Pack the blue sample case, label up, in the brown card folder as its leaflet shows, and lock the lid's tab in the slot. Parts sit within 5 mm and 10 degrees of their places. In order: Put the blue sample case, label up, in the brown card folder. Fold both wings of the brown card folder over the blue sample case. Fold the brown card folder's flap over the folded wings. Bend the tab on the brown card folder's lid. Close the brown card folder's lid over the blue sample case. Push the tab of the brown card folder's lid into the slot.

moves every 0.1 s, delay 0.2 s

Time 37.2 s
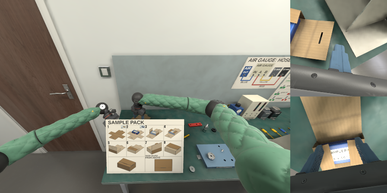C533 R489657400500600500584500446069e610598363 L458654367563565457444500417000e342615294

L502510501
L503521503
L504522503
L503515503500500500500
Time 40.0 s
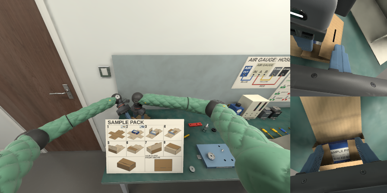C533 R489657400500600500584500446069e610598363 L474652391557563447444482419000e365613320

L501503498
hold
hold
R503492502e498495502
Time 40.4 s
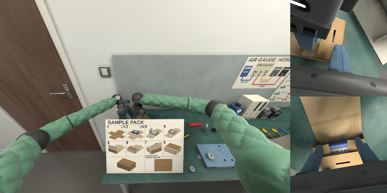C533 R489657400500600500584500446069e610598363 L474654392557563447444483419000e366614320

R506485506500499500460
R507485509504493501460
R506490509508487501460
R505493509512480501460
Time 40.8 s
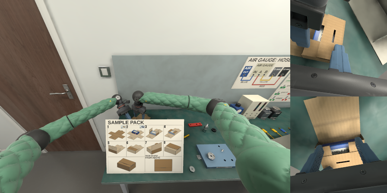C533 R491653402500600501585500448069e611595364 L474654392557563447444483419000e366614320

R503494509515475502460
R503496508516473502471
R503497509517472502500
R503498509517472502500
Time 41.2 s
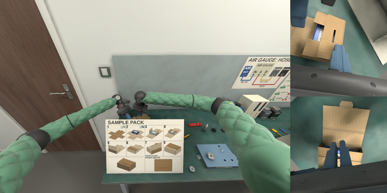C533 R492651406495598519597510478000e616592362 L474654392557563447444483419000e366614320

R503498509516472502500e520496491
R502498507516473502500e518497491
R501498507517472502500e520500489
R501499506517472502500e520501488
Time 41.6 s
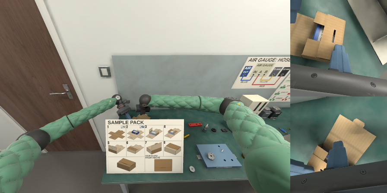C533 R493651410482592535598512517000e625590359 L474654392557563447444482419000e365614320

R501499507516473503500e520500488
R503501507515474503500e517500489
R504504507514476502500e515500490
R504507508512479502500e510500493
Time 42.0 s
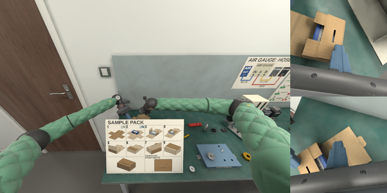C533 R494651414460580545579504562000e634588354 L474654392557563447444482419000e365614320

R504510508510483502500e506501495 Le504499503
R502506505506490501500
R501501501503496500500
hold
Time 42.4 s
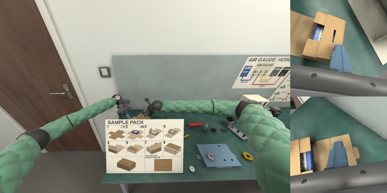C533 R495654417446571545559495580000e641588349 L474654392557563447444482419000e365614321

hold
R500502507
R502506516499500500500
R504510523
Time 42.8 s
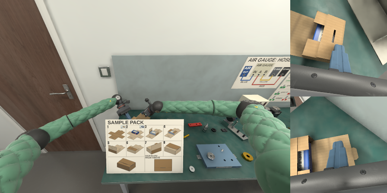C533 R496655418444570545556492582000e641588349 L474654392557563447444482419000e365613321

R504512525
R502514517e488503508
R500514506
R499509500
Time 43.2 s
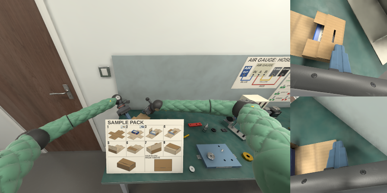C533 R497659427444571544556493582000e639588351 L474654392557563447444482419000e365613321

R499503498
R498500495
R497500494
R497499495
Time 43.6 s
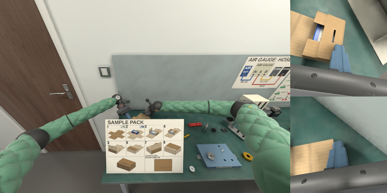C533 R497663429444571544556493582000e637589351 L474654392557563447444482419000e365613321

R497498495
R497496495
R497493495
R496488495
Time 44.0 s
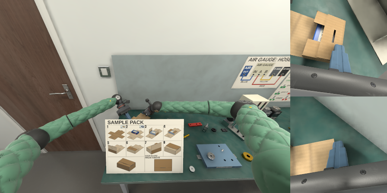C533 R497663428445570545557492582000e637590351 L474654391557563447444482419000e365613320

R495484494
R494482492
R493480491e496490505
R492478489
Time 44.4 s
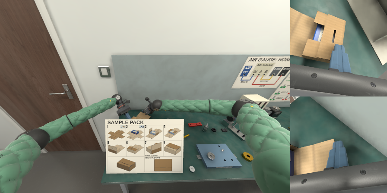C533 R496658427445571545557492582000e638588351 L474654391557563447444482419000e365613320

R490478487
R490482486
R490483487
R494484493
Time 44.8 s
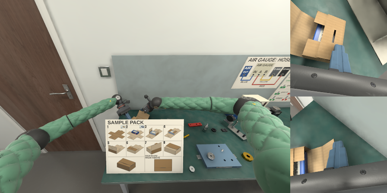C533 R494650424445571544557493582000e638585351 L474654392557563447444482419000e365613321

R499486498499500501522
R506494500495500504500e502493500
R512503500490500507500
R522514503488500508500
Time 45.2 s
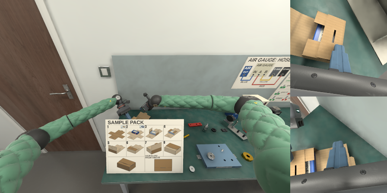C533 R493645422444571543557495582003e639583352 L474654392557563447444482419000e365613321

R528520506488500508500
R520514504493500506500
R507505501
hold
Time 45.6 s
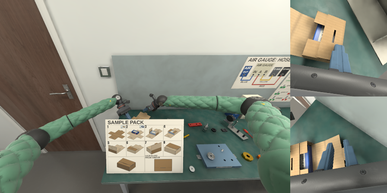C533 R502651424436570532556515581022e645582348 L474654392557563447444482419000e365613321

hold
R499498499
hold
R500504498498499501500
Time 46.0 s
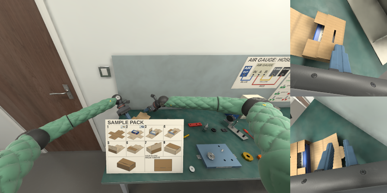C533 R503652424435570531556516581022e646582347 L474654392557563447444482419000e365613321

R500515498495499503500
R499521497492499505500
R497521495491500506500e491516503
R496515494494500504500e492513503
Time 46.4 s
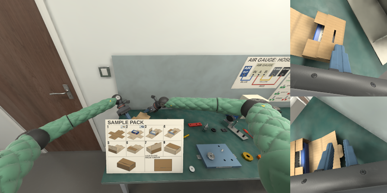C533 R503656424433569527555522581022e645584347 L474654392557563447444482419000e365613321

R496506494499500501500e493506504
R497501494504500497500
R497498495510500492500
R497497495514500489500
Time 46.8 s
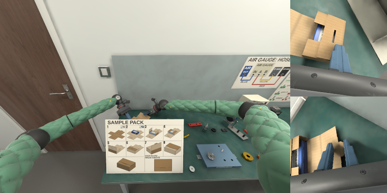C533 R502662422430568523554529579023e644587346 L474654392557563447444482419000e365613321

R496497494516499488500
R496498493517499488500
R495499493516499489500
R495500494512500492500
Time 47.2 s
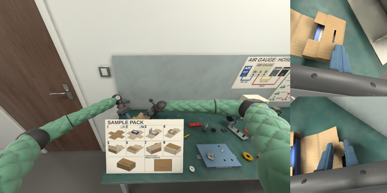C533 R502661421441571538556502583023e644585348 L474654392557563447444482419000e365613321

R496500496508500494500
R496502496505500496500
R496502495
R496502494
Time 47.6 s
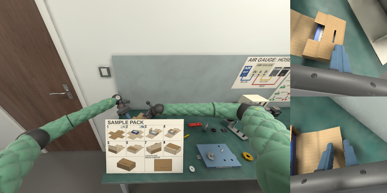C533 R500661420449570550555482581022e642590347 L474654392557563447444482419000e365613321

R496501494499499501500
R495502493495499504500
R496503494490500507500e496493505
R498502497486500509500e496489506
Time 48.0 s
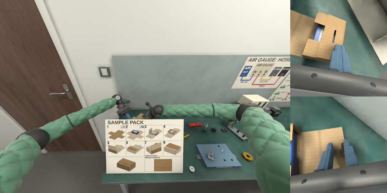C533 R499662419449570550555483582022e642591347 L474654392557563447444482419000e365613321

R500502499483500511500
R501501501486500509500
R500502500493500504500
R500502500498500501500
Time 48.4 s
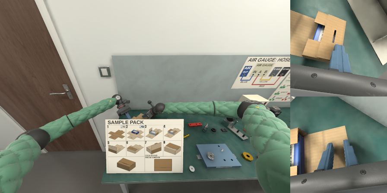C533 R499663418440571537556504583022e643587348 L474654392557563447444482419000e365613321

hold
R501500501504500497500
R503494504510500492500
R507489504508500494510
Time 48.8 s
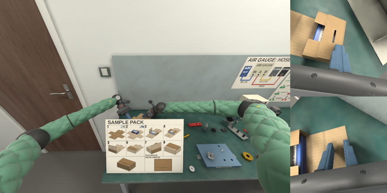C533 R499663419437570533556511582021e643586348 L474654392557563447444482419000e365613321

R510486500498500501500e504487500
R514491495490500507500e508485497
R515499491487500509500e509490495
R511505489489500507500e506497496
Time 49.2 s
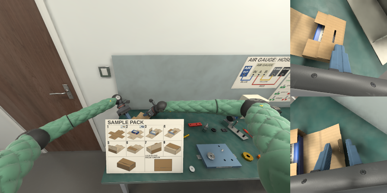C533 R503659419439571536556506583032e645584347 L474654392557563447444482419000e365613321

R503506491e499504500
R496505492499500501500e494504504
R494502492e494504504
R495495493
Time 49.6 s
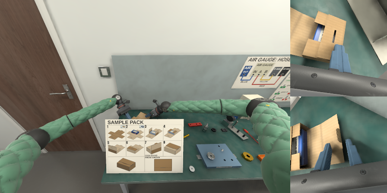C533 R506661416433569527555521581032e649582344 L474654392557563447444482419000e365613321

R497488495
R497483495499500499500
R496480494
R493477491499499498500
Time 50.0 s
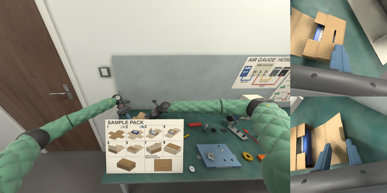C533 R505659414433569527555521581032e649582344 L474654392557563447444482419000e365613321

R490476487499499497500
R487477484498499497500e492488509
R486480481498499497500
R485482479498499497500
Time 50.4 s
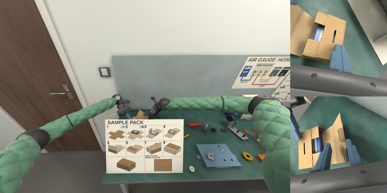C533 R503651410435572526555521581032e649578345 L474654392557563447444482419000e365613321

R485486478498499497500
R483490476498499497500
R483496476497499497500
R484501477499499496500
